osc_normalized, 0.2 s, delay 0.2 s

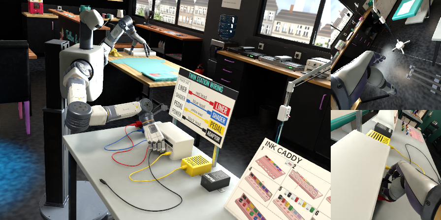R 518 -381 21, 19 14 -97, 48 -88 -3, 1, tips 18 35 106, 19 55 108, 7 45 63, -10 42 56, -22 42 51. L 300 360 322, 0 0 -100, -100 0 0, 96, tips 15 12 123, 21 -106 124, 4 -106 125, -13 -107 122, -28 -104 102. Base. Camera 536 -1699 726, -1 94 -35, 99 5 11

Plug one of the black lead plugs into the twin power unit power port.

[0.002, 0.007, -0.003, 0.000, 0.000, 0.000, 1.00, 0.000, 0.000, 0.000, 0.000, 0.000, 0.000, 0.000, 0.000, 0.000, 0.000, 0.000, 0.000, 0.000, 0.000, 0.000, 0.000, 0.000, 0.000, 0.000, 0.000, 0.000, -1.00, 0.000, 0.000, 0.000, 0.000, 0.000, 0.000, 0.000, 0.000, 0.000, 0.000, 0.000, 0.000, 0.000, 0.000, 0.000, 0.000, 0.000, 0.000]
